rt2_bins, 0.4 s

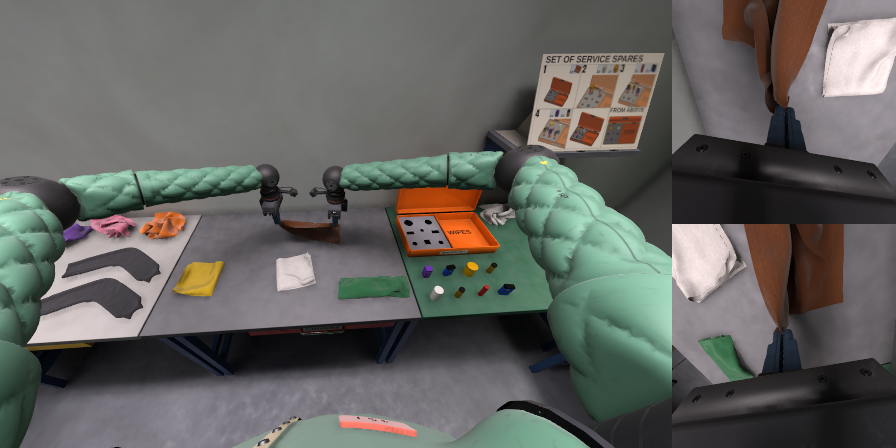R 793 -60 949, 0 0 -100, 99 -16 0, 2. L 833 175 944, 0 0 -100, -99 16 0, 2. Base. Head -5 44. Camera 150 -5 1580, 71 -6 -70, -9 -100 0

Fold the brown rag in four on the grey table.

0 142 99 174 128 128 138 252 132 101 178 129 127 139 254 128 128 128 128 128
